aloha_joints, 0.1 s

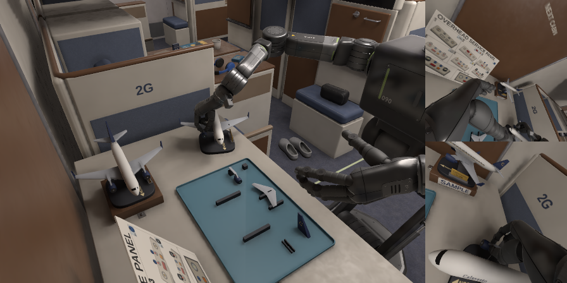R joints 99 50 -106 86 -124 67 -107, 606 -357 92, 0 -6 -100, 88 -47 3, 0, tips 20 44 123, 22 60 124, 6 40 64, -11 48 117, -20 38 54. L joints 63 35 -13 87 81 -76 78, 592 193 367, 7 -98 -16, -93 -13 34, 96, tips 15 12 123, 21 -106 124, 4 -106 125, -13 -107 122, -28 -104 102. Torso joints 281. Base. Camera 928 464 694, -31 -73 -60, -91 41 -3
[1.094, 0.616, -0.223, 1.526, 1.412, -1.320, 1.355, 1.00, 0.015, 0.012, 0.123, 0.021, -0.106, 0.124, 0.004, -0.106, 0.125, -0.013, -0.107, 0.122, -0.028, -0.104, 0.102, 1.733, 0.875, -1.846, 1.495, -2.156, 1.169, -1.871, 0.00, 0.020, 0.044, 0.123, 0.022, 0.060, 0.124, 0.006, 0.040, 0.064, -0.011, 0.048, 0.117, -0.020, 0.038, 0.054, 0.281, 0.000, 0.000, 0.000]

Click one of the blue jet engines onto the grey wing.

[1.094, 0.616, -0.223, 1.525, 1.412, -1.320, 1.355, 1.00, 0.015, 0.012, 0.123, 0.021, -0.106, 0.124, 0.004, -0.106, 0.125, -0.013, -0.107, 0.122, -0.028, -0.104, 0.102, 1.725, 0.872, -1.847, 1.488, -2.159, 1.161, -1.868, 0.00, 0.022, 0.056, 0.119, 0.021, 0.049, 0.120, 0.006, 0.040, 0.064, -0.011, 0.048, 0.117, -0.020, 0.038, 0.054, 0.281, 0.000, 0.000, 0.000]
